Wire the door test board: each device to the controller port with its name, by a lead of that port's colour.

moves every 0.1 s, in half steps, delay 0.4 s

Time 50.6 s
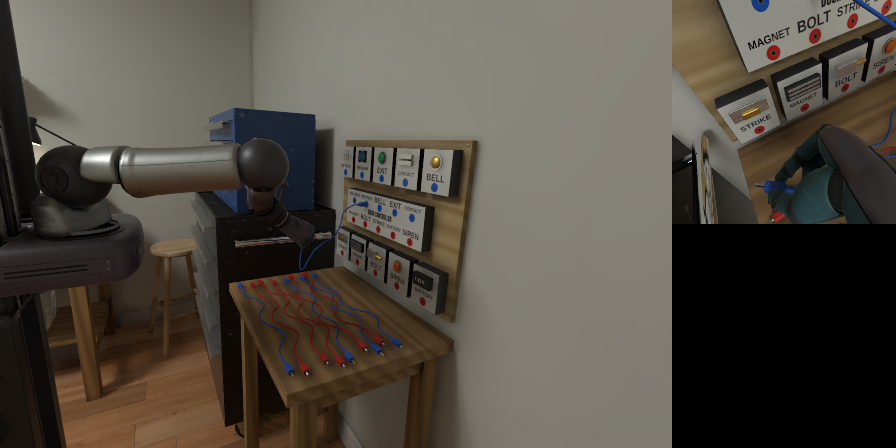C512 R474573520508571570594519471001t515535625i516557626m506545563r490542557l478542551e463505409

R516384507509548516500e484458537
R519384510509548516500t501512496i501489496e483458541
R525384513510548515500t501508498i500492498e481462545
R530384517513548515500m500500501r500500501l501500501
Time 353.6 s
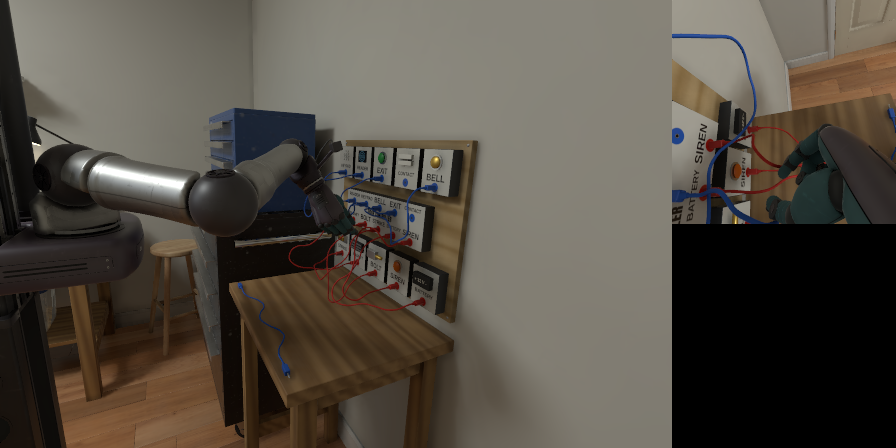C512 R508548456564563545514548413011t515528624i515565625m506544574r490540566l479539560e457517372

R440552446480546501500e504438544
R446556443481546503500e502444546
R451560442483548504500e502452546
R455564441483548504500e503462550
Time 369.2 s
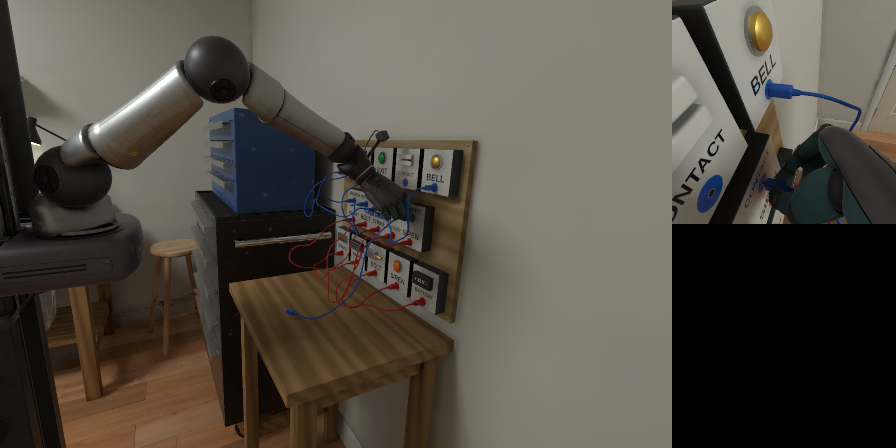C512 R543540455551576541547515413000t515537624i516557625m507545563r489543556l478542551e449471392

hold
R502498506500500500500t505517494i504482493
R496498498t502506498i501493498
R485494492t500499500i500501500
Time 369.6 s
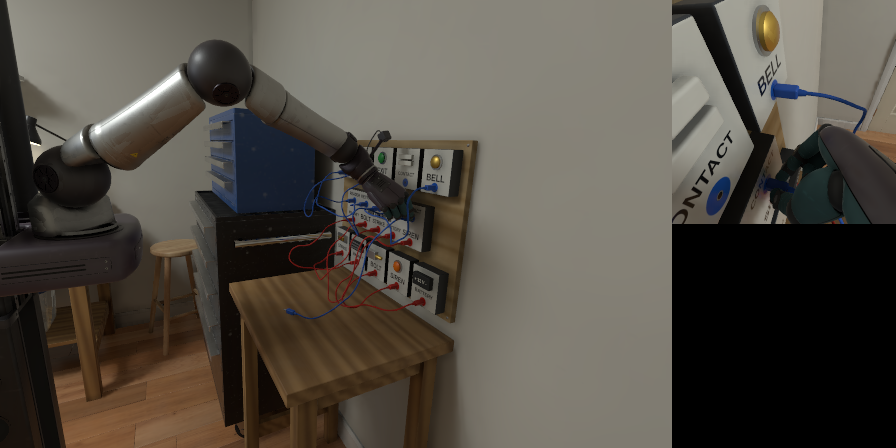C512 R545540456551576540547515413000t514537623i516558625m507545563r489543556l478542551e450472394

R469490485500496500500t499497500i498503500
R444488477499488498500t500495500i499504499
R423488471500478497500t500493500i499504499m500498503r500498503l501498503e455456438
R414492473499466496500i499504499m500499503r500499503l500499503
R415500478499458496500i499502500m500499507r500498506l500499504
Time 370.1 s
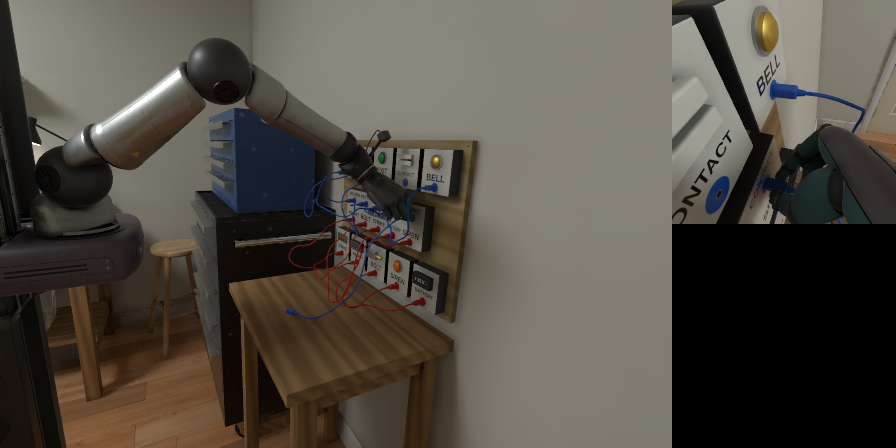C512 R543540456551576540547515413002t515536624i516561626m507545563r489543556l478542551e449470393

R418508484499452496500m500500504r500499503
R421512488500450497500t500500501r500500502l502498504
R424518491500450497500m500500502r500500502l501498503
R425520493500450497500l501499503e458494436
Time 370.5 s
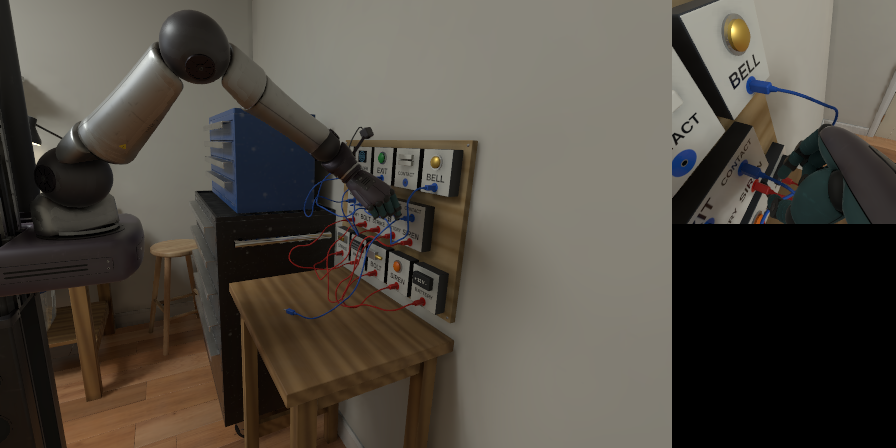C512 R531538452546575548560513421010t515529624i515565625m507544567r490542559l478541554e441463382

R428524493500450497500m500500502r500500502e464502436
R431526493500450497500m499500502r500500502
R432528495502448496500m499500502r500500502l500500501
R434532496502448496500m500500502
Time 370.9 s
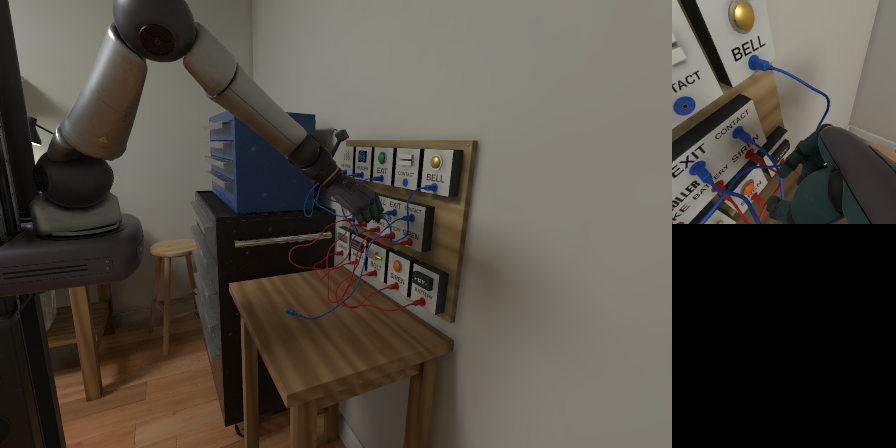C512 R518541451533574558580511441010t514529625i515565625m507543570r490541563l478539558e433459372

R436536496502450496500m500500502
R441538498502450496500m500500502r500499501l501500500
R443542498502450496500
R445546497502450496500
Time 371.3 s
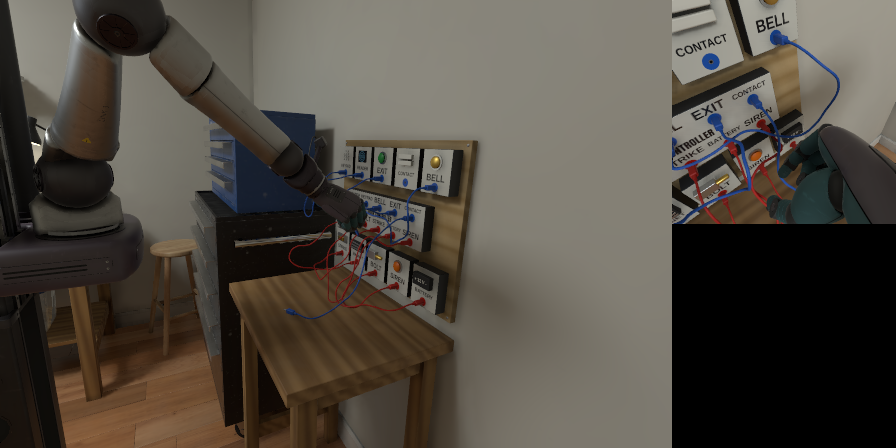C512 R507545450517574565593509466010t514529625i515565625m506543572r490541565l478539559e428460362

R446550499505450496500
R450554500505450496500
R454556502505450496500
R459560501503450497500
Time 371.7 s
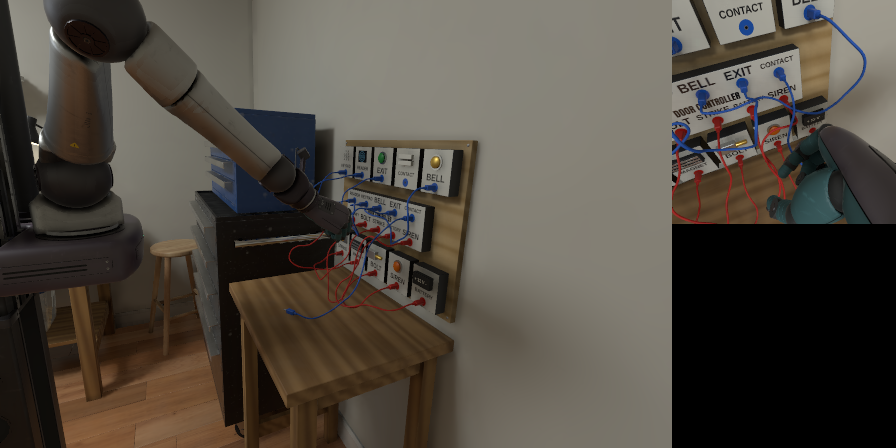C512 R498551450502573568599507489010t514529625i515565625m506543574r490540566l479539559e427464357

R460564503503448497500
R461568504503448497500
R463572506503450497500e547542518
R464576504504450499500
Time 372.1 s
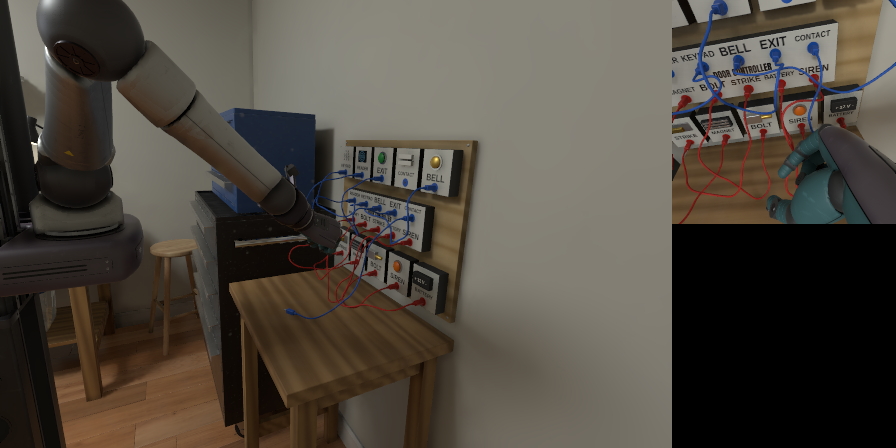C512 R489561450482572567598505521010t514529625i515565625m506543574r490540566l479539559e429471352

R466578506504450499500
R468582506504450499500
R470588508504450499500
R472592508504452499500
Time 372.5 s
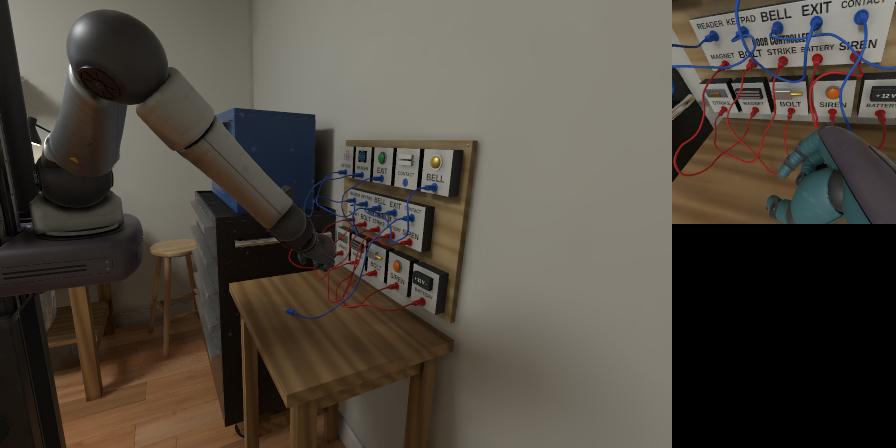C512 R483573451465571561588503548010t514529625i515565625m506543574r490540566l479539559e436478354

R475594508502460499500
R480592507502470499500
R485580505502480499500
R490566501
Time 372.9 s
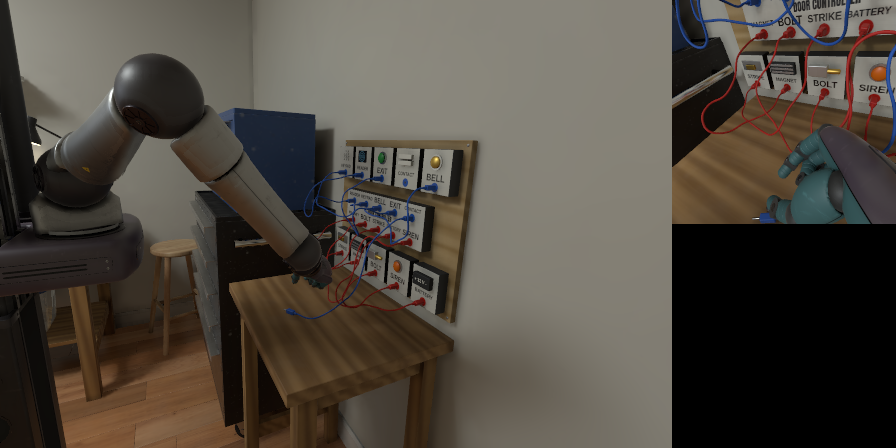C512 R478587452449570551571501570010t514529625i515565625m506543574r490540566l479539559e446489359

R494540500500494500500
R497520500
hold
hold
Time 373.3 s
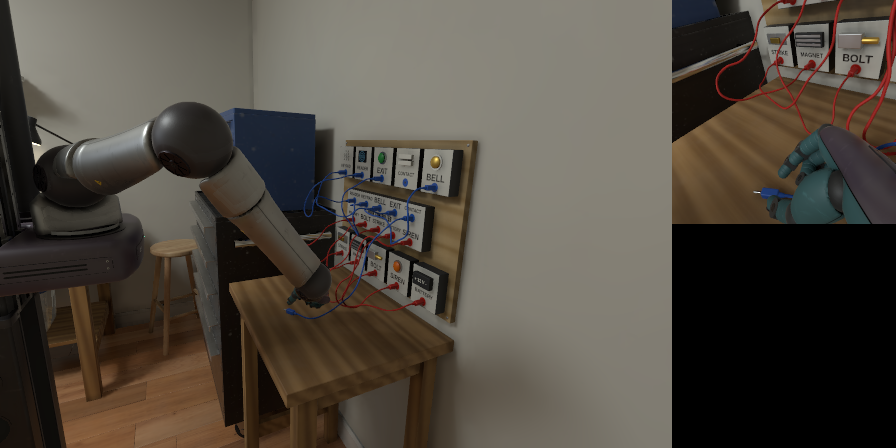C512 R475600452443569544561500579010t514529625i515565625m506543574r490540566l479539559e451501363

hold
R490504522499492498500
R484512540500486497500
R484524540502486499500
R490534525
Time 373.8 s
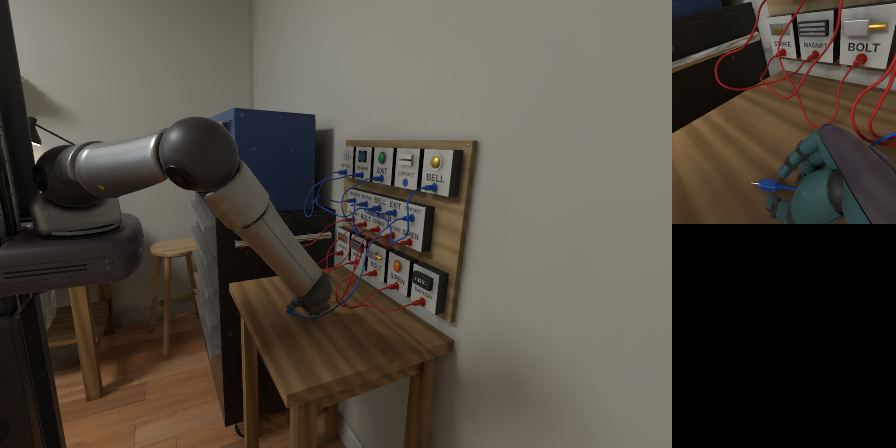C512 R475603452442569543560500580010t514529625i515565625m506543574r490540566l479539559e452503363

R494532508500496500500
R496524501
R497514500
R498506501
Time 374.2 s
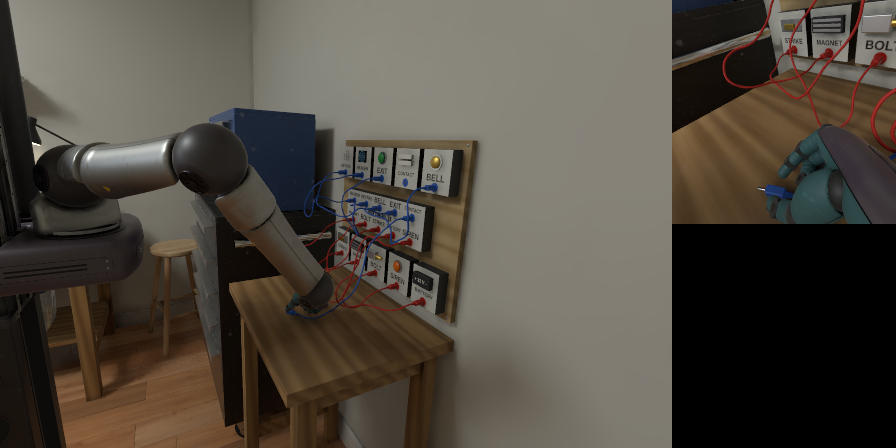C512 R473606457440570539555500584010t514529625i515565625m506543574r490540566l479539559e455506368

hold
hold
Rt499506500i501497501
hold
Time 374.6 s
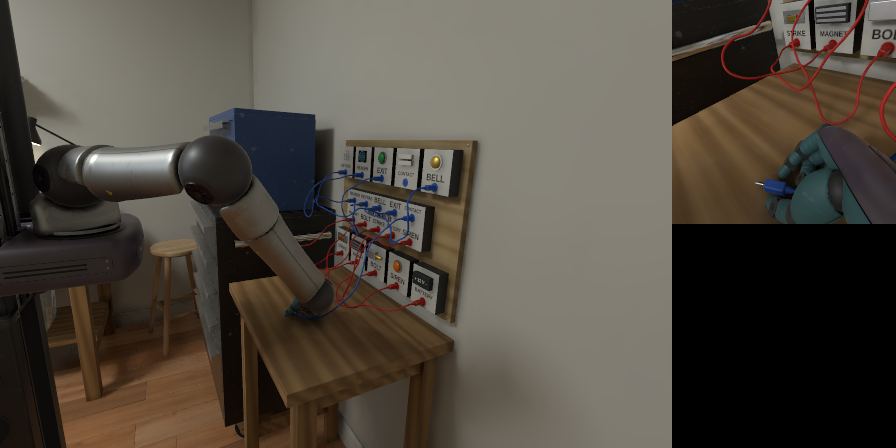C512 R473609457440570539554500584010t516529625i515565625m506543574r490540566l479539559e455509368

Ri500496500
Rt498507500i500494500
Ri500494500
Rt498506499i500494499
hold
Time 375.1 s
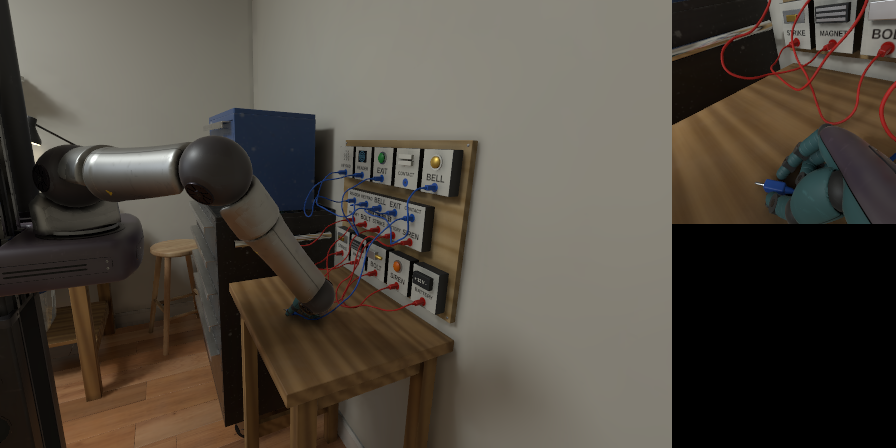C512 R473609458440570539554500584005t517533625i516563626m506543574r490540566l479539559e456509369

Rt499511497i501490497m500500499r500500499l500500499
Rt499515495i502485495m500500497r500500497l500500497
Rt500518494i503482494l501500497
R496492498m500500497r500500497
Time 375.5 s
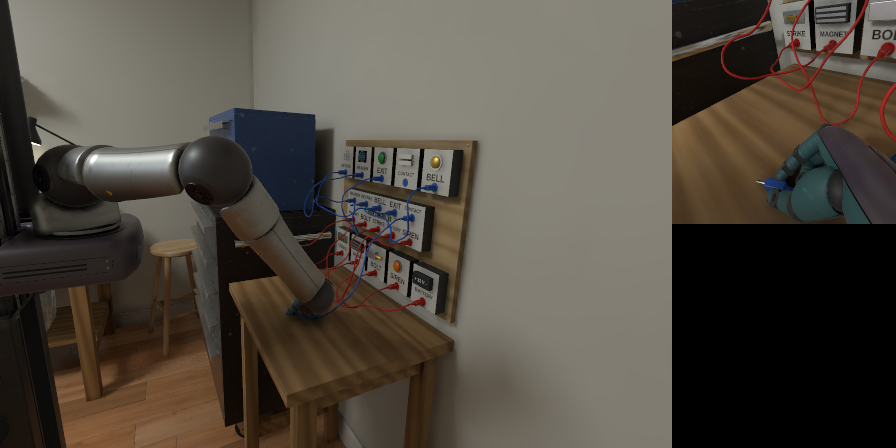C512 R473609458440570539554500584001t517536626i516560626m506543574r490540566l479539559e455509369

R497470497498504501500m500500497r500500497l501501497
R500444494497512500500m500500497
R505420490496524501500t500513496i502487496m500500497r500500497
R508412485494534502500t500509497i502491497m500500497r500501497l500500498
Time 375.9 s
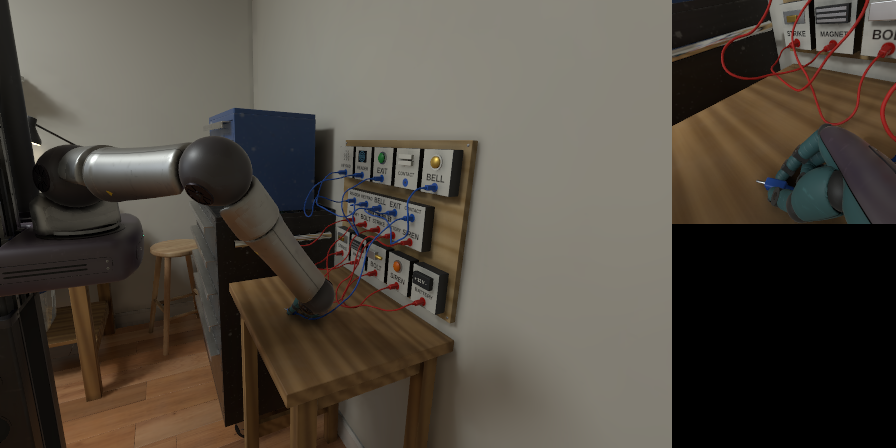C512 R473609458440570539554500584000t516538625i516559626m506543571r490540563l479539557e455509369

R510412481494542505500m500500497l500501498
R513416481494546505500
R514422480494548505500m500501498r500502499
R517424483492550507500
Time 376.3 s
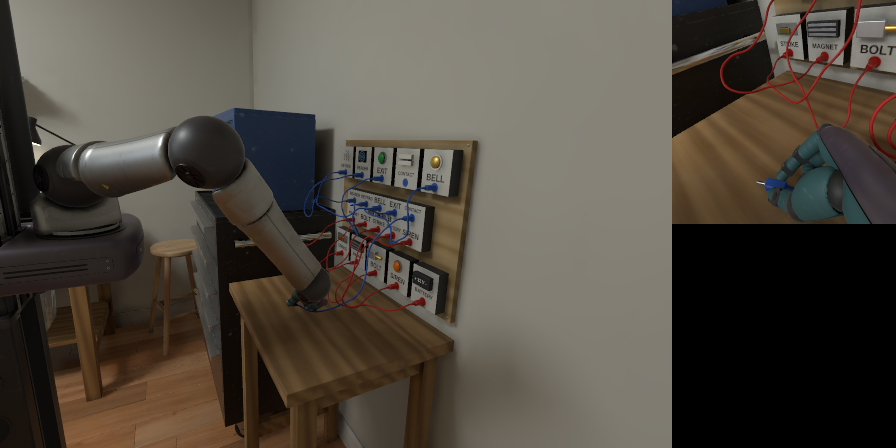C512 R474599457444570544563502578000t516537625i516559626m506544568r490540560l479540554e452499364

R518428484492550507500
R520428486494550508500
R520430486495550507500
R522430486495550507500
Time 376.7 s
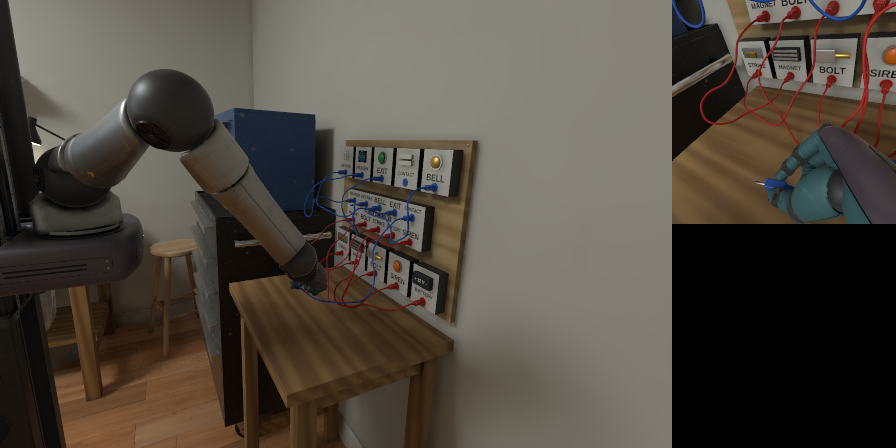C512 R477586454455570555581506559000t516537625i516559626m506545565r490542558l479541553e444487357

R524430488495550507500
R525430489497548508500
R528430492497548508500
R529430494498550510500
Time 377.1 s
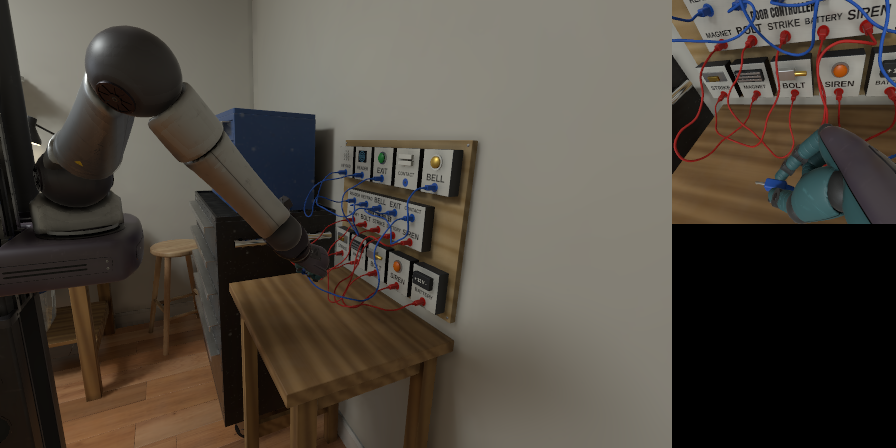C512 R481574452468571563593512534000t516537625i516559626m506545565r490542558l479541552e436477354

R531430497498550510500
R531432497499550508500e467436539
R536430499499550508500e468434549
R537430500499550508500e467432560
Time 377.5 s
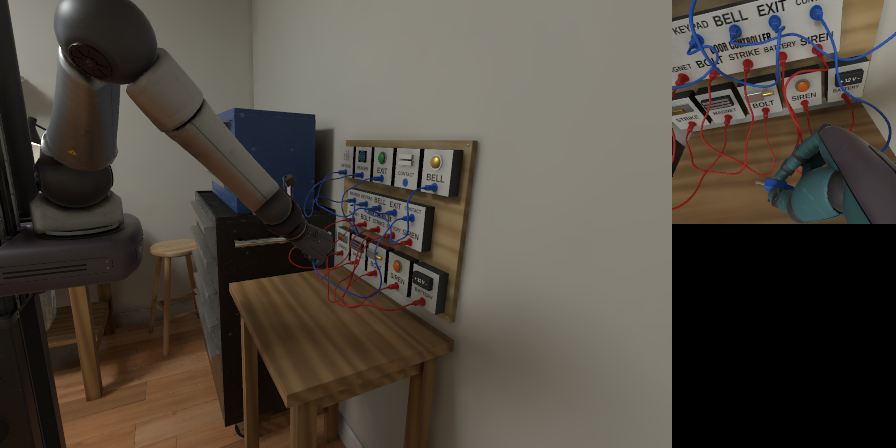C512 R487563451483571569598517507000t516537625i516559626m506545565r490542558l479541552e429467356

R541430502499550508500e467428575
R542430503501550507500
R546430505502550509500
R546430505502550509500
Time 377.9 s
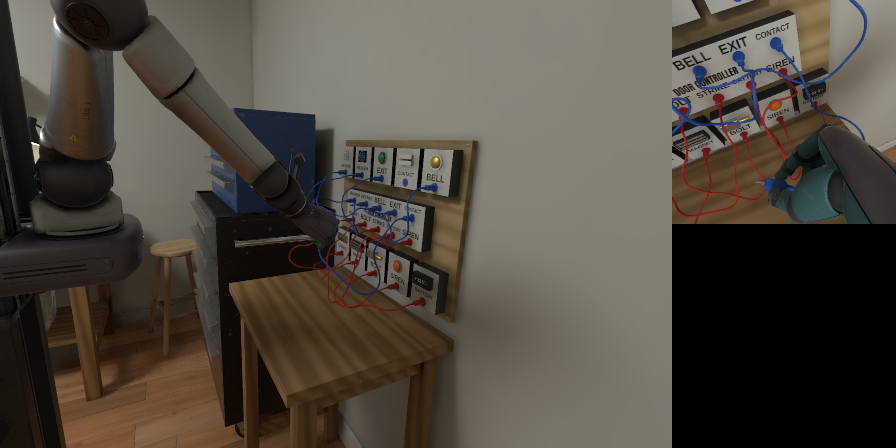C512 R493552450499571571595522479000t516537625i516559626m506545565r490542558l479541552e424456363

R549428508502550509500
R549428511504550507500
R550428512505548509500
R554428514507548508500
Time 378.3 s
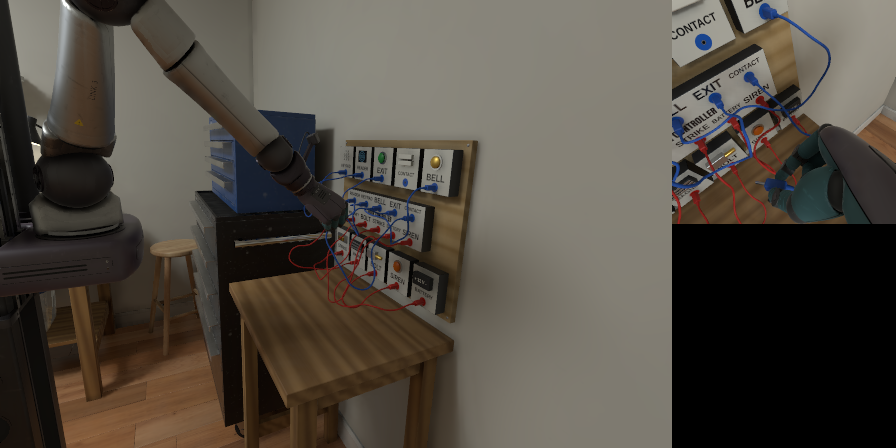C512 R501541451516571569585527454000t516537625i516559626m506545565r490542558l479541552e420447375

R557430514507550508500
R564432519505550506500
R569434522505548506500
R574444528507542505500
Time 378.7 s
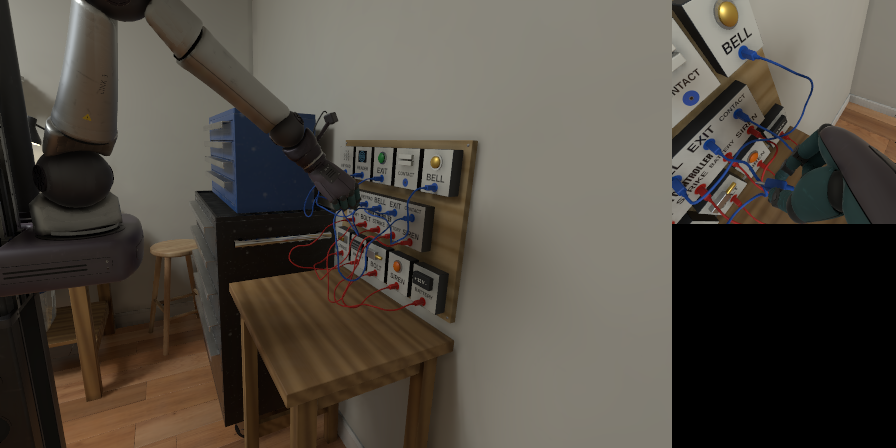C512 R511530453531570564568532433000t516537625i516559626m506545565r490542558l479541552e420445381

R574460531505532503500
R569478531504522502500
R557490527
R540496519500506500500
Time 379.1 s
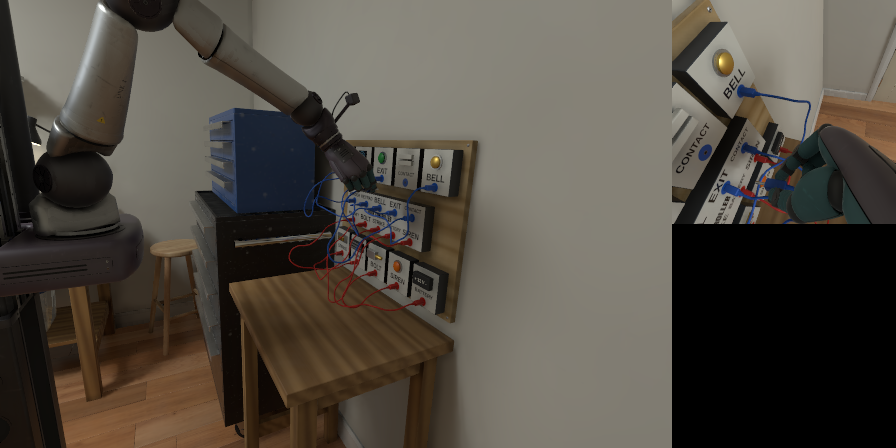C512 R523519456544569557546536419000t516537625i516559626m506545565r490542558l479541552e426447388

hold
R507498505
hold
hold
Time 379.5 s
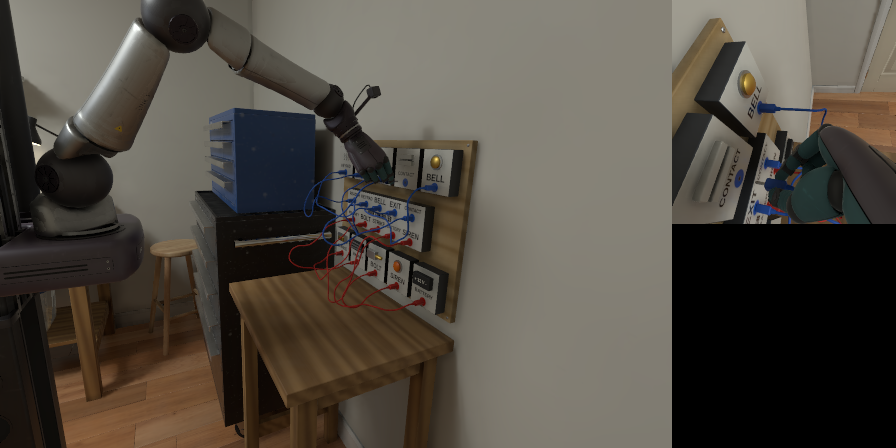C512 R533517460549569553538538416000t516537625i516559626m506545565r490542558l479541552e435452394

hold
hold
hold
R506498500
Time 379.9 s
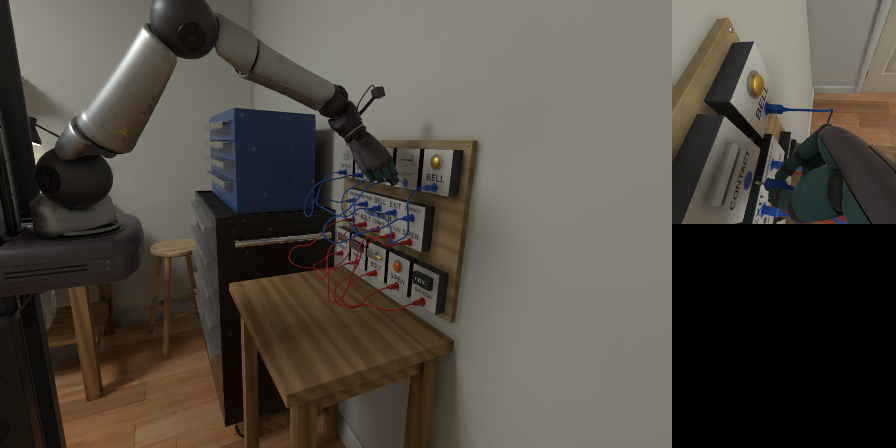C512 R534517461549569553538538415000t516537625i516559626m506545565r490542558l479541552e436453395

R511498504500498500500
R514500504
R511504504
R508506503
R505506503
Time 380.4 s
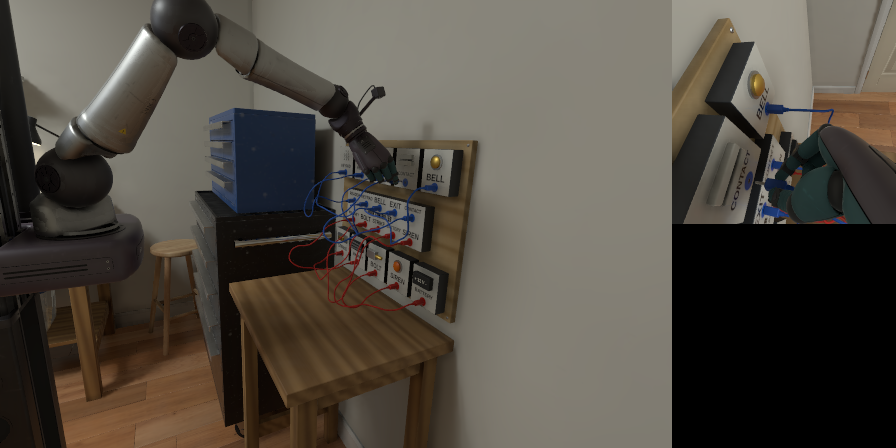C512 R535517461549569553538538416000t516537625i516559626m506545565r490542558l479541552e436454396

R508504503500500500500
R508500503
hold
Rt502510497i501490497
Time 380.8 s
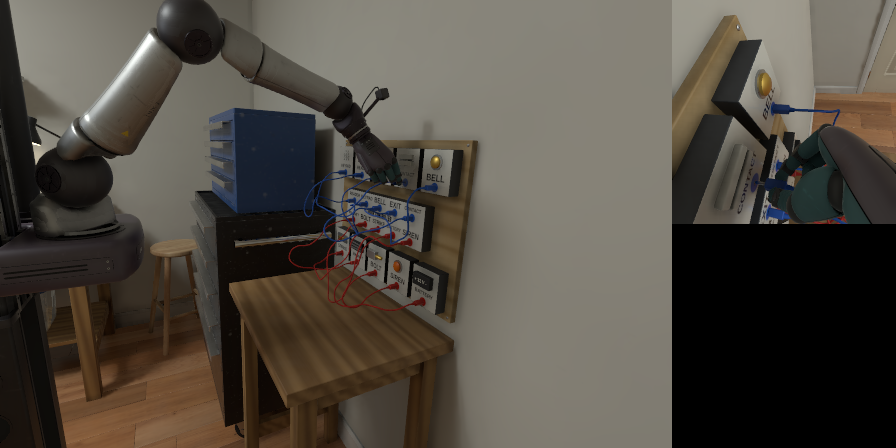C512 R537518462548569553538538416000t516537625i516559626m506545565r490542558l479541552e438455396

Rt503511497i501488497
Rt503513496i501487496m500500499r500500499
Rt503514495i502485495m500500498l500501499
Rt503515495i503484494r500501498
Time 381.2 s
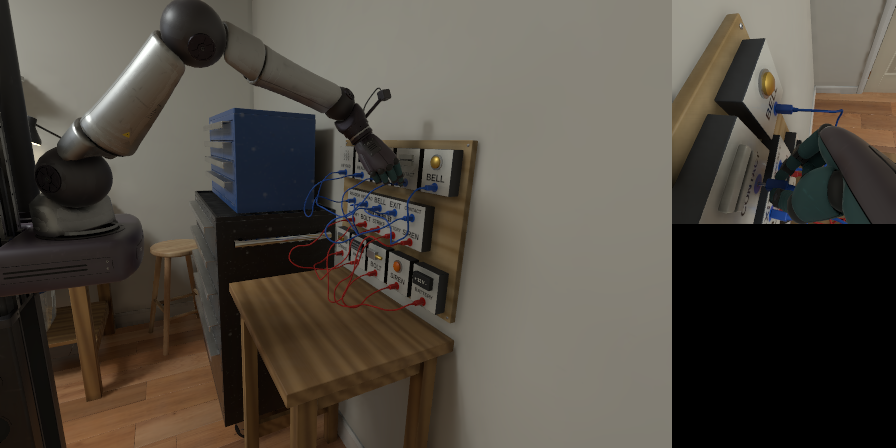C512 R538518462548570553538538416000t514537625i516559626m506545565r490542558l479541552e439456397

Rt504516495i503483494
Rl500500499
hold
R501498504t504523491i504477491
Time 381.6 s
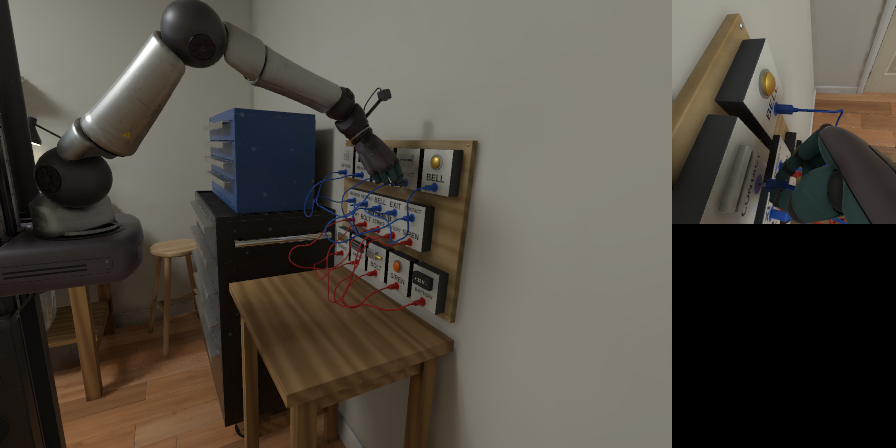C512 R538518462548570553538538416000t514538625i516559626m506545564r490542557l478542552e439456397

R505496509t505527488i505472487
R508496512t505528488
R509496513
R510496515
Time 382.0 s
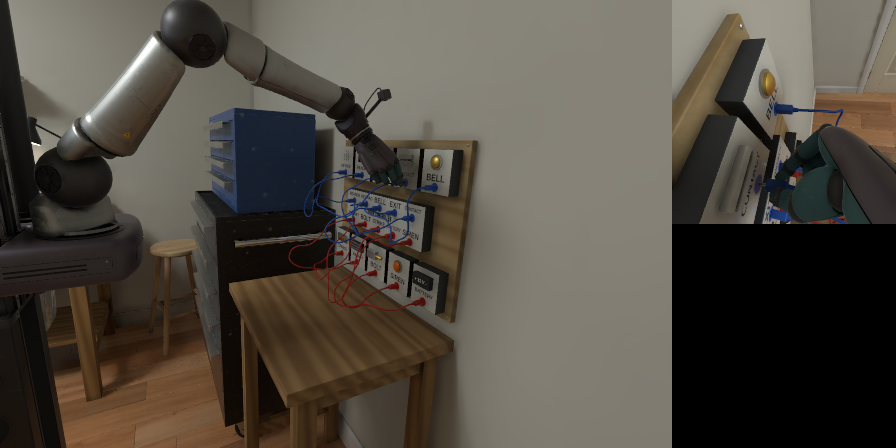C512 R538518462548570553538538416000t515538625i516559626m506545563r490543556l478542551e439456397

R510496515502500499500
R513496518
R516498518
R516498518
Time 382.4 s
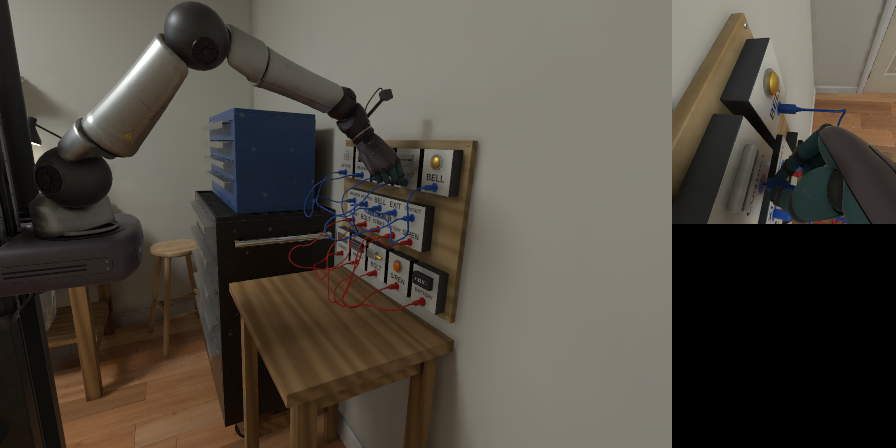C512 R539518463548570553538538415000t514539625i516559626m506545563r490543556l478542551e440457398

Rt506526489
hold
hold
hold
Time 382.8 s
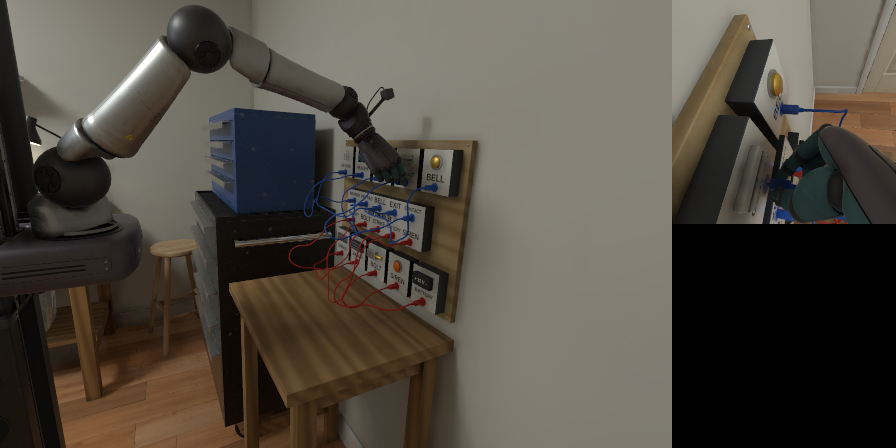C512 R540517464549570552537538415000t511540624i516560626m506545563r490543556l478542551e441458400

hold
R505504506502500499500t505513496i503484495
R502506499t501500500i500499500
R495508494502498499500t500498500i499502500
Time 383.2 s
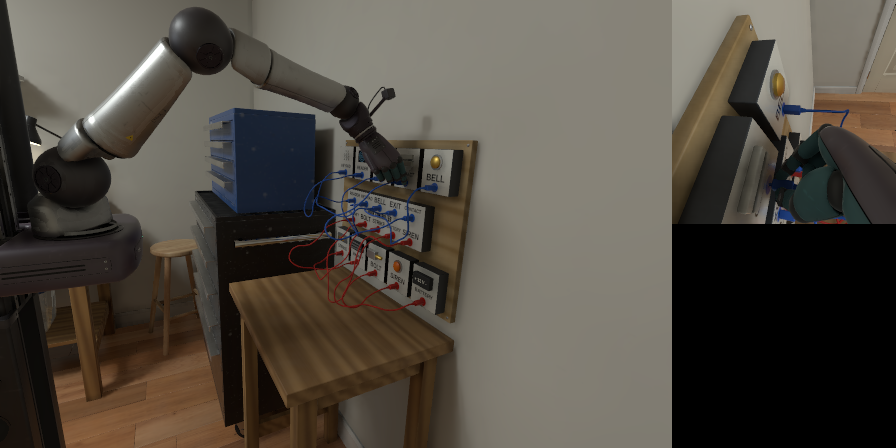C512 R540517464549570552537538415000t509541624i516560626m506545563r490543556l478542551e441458400

R488510489502496496500t501496500i499504500
R480508486502494496500t502490500i499508499m500500502r500499502l500499501
R476506484503492495500t505489500m500499505r500500504l501497503
R474504482503492495500t505492500i500501499m500499504r500499504l501498505
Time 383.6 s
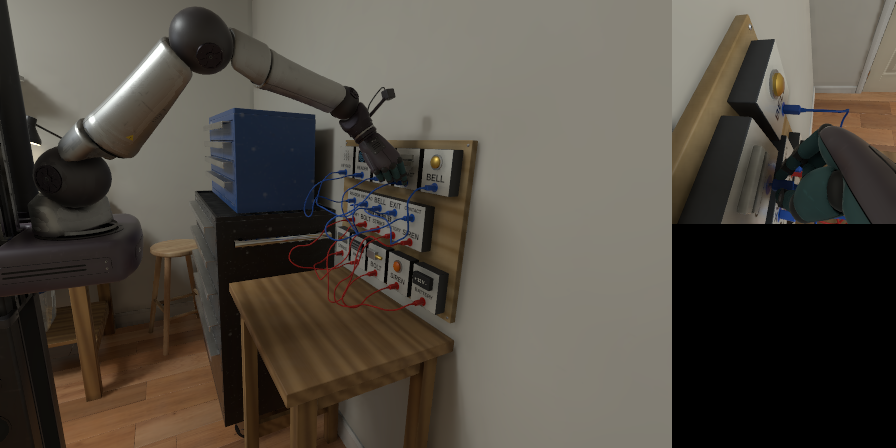C512 R540517464549570553537538415000t508538624i516561627m506545563r490543556l478542551e441458399

R475504487503492495500t504498500m500499507r500498506
R482504492m500501504r500498505l500500502
R489500493i500498500m500501504r500499504l500501503
Rm500500502
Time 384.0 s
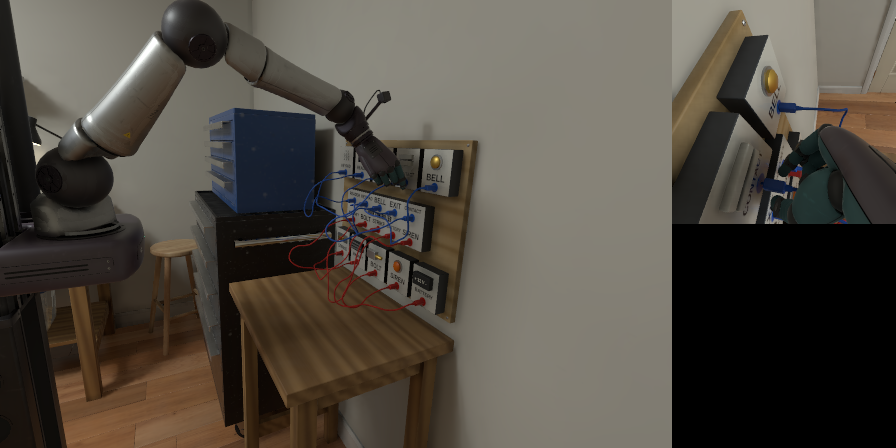C512 R538519462549568555541538417013t513528624i515568626m506544567r490543559l479539554e438455396

Rt501500500m500499503r500500502l500500503
Rm500500502
Rm500500502
Rt500504501i500494500
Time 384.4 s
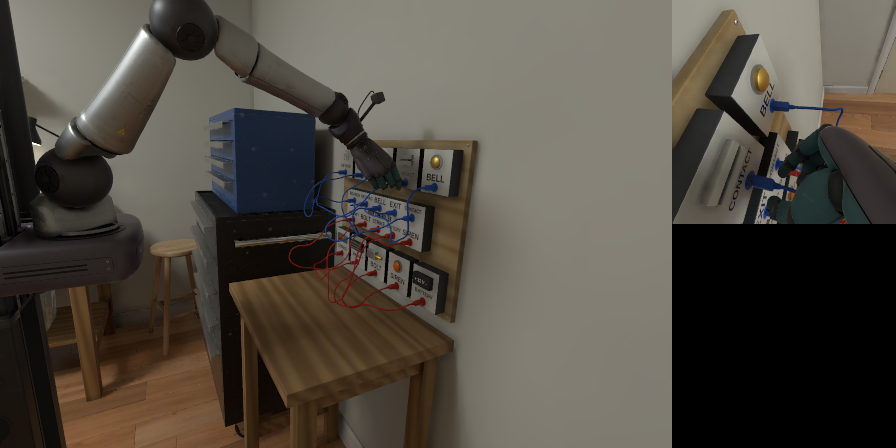C512 R536519461549566557544538418011t514529624i515565626m507544572r490541564l479540557e436454394

R498500501
Rt500504500i501493500
Rt500506500i501493500
R499498498t500506500i501494500
Rt500505500i501493500
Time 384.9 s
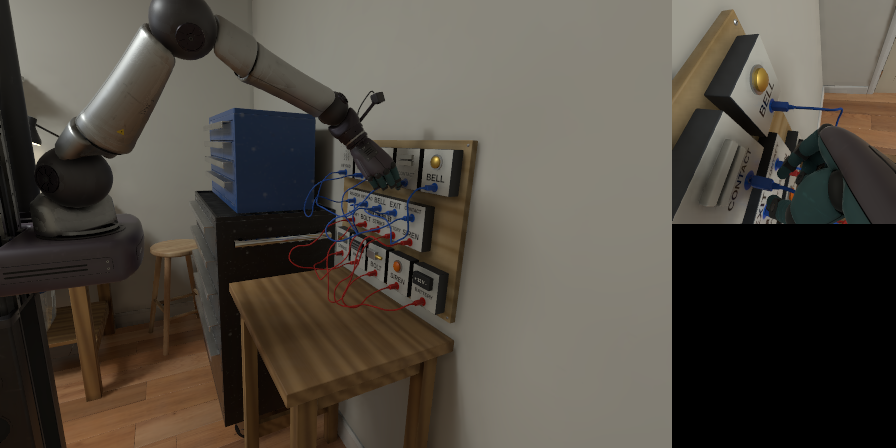C512 R535520461549566557544538418006t515531625i515561626m507543574r490541566l478539559e436454394

Rt500502499i500496499
Rt501508497i501490496m500500499r500500499
Rt501511497i502489497m500500498r500500498l501500499
R498498501t501512497i502490497m500500497l501500498
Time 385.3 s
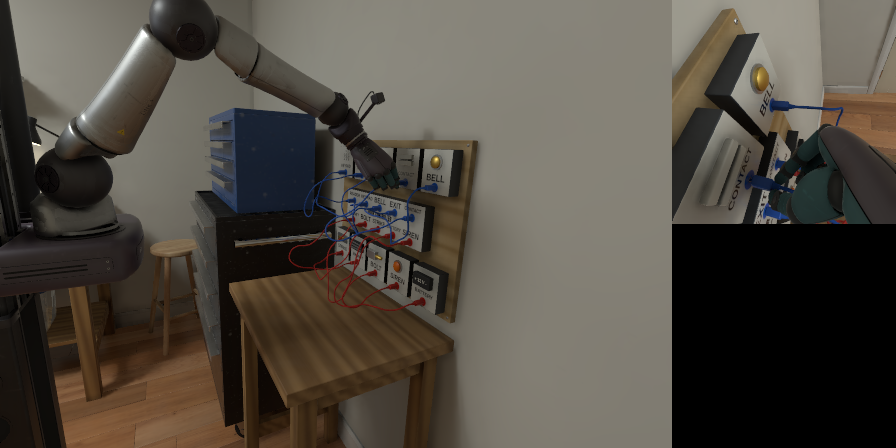C512 R535520461549567557544538418000t515536625i516556627m507543574r490541566l478539559e436454394

Rt501513496i502490496m500500497r500500498
Rt501514496i502488496m500500497r500500498l500500498
Rt501514495i502486495
R503498503t501515495i502485494m500500498r499501498l500501498
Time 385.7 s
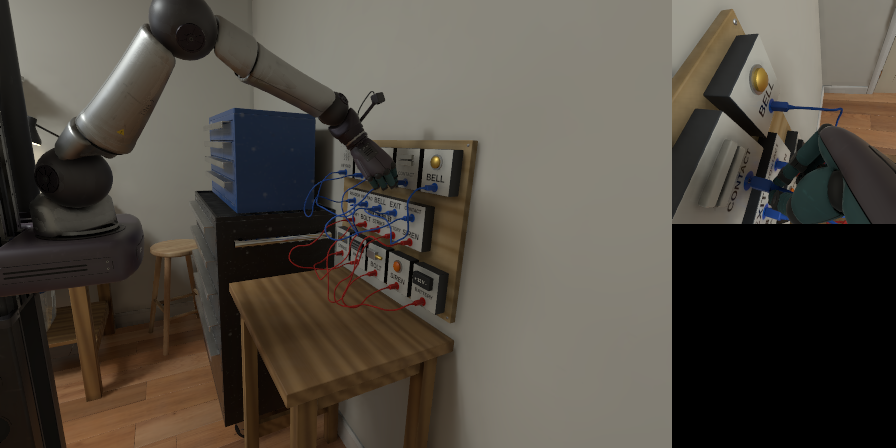C512 R535520461549567557543538418000t515536625i517552626m507544573r490541564l479539558e436454394

R504496505t501516495i502484494
R507496508t501517494i503483493r500501498
R509494511
R512494514t502518493i504480492m500500499r500500499l500500499
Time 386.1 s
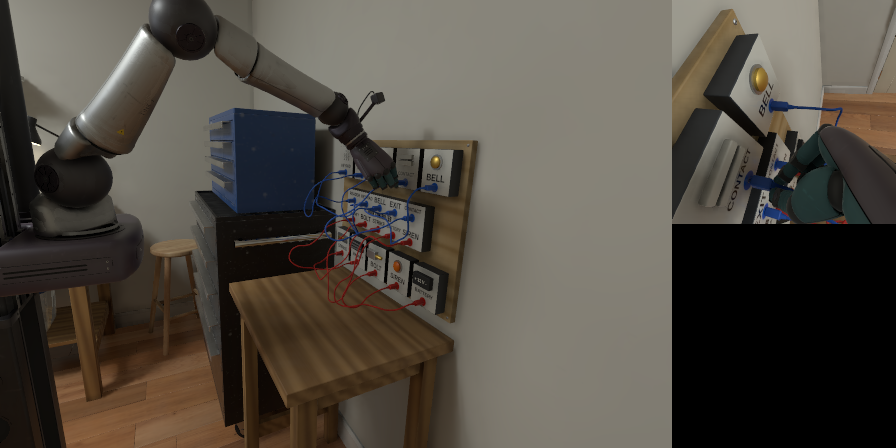C512 R535520461549567557543538418000t515537625i516553626m507544570r491540562l479539556e436454394

R514494517t503519493i504479491m500500498
R517494520t503520492i504478490r500500499
R520494523t503521492i504476490
R520496523t503521491i505475489r500501499l500500499
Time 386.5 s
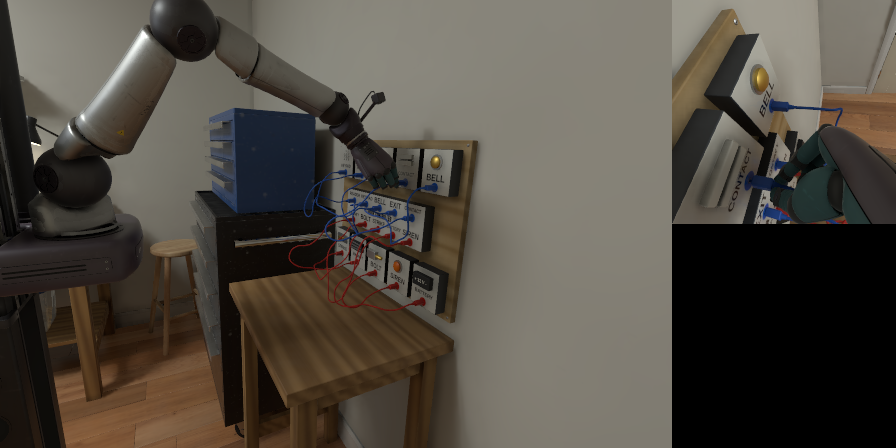C512 R536520461548567556543538418000t514539624i516554626m507544569r490541560l479540555e437455394

R520492520t504522491m500501499
Rt504523490i505473487r500501499
Rt504524490i506472487m500501499r500500499
Rt504525489i506471486m500500499l501501499
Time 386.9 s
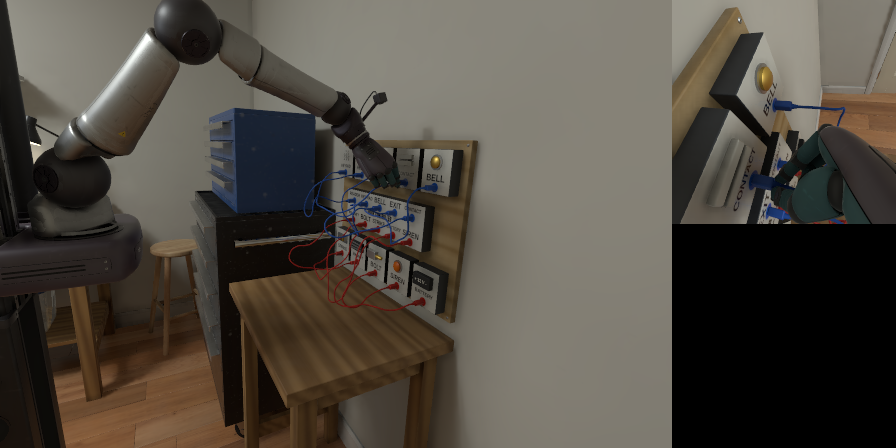C512 R536519462548568556542538418000t514540624i516554626m507544567r490541560l478540554e438456395

Rt504526488i506470485r499500499
Rt505527487i507469484m500500499r499501499
hold
R517494517t505528487i507468484m500500499r500500499l500500499
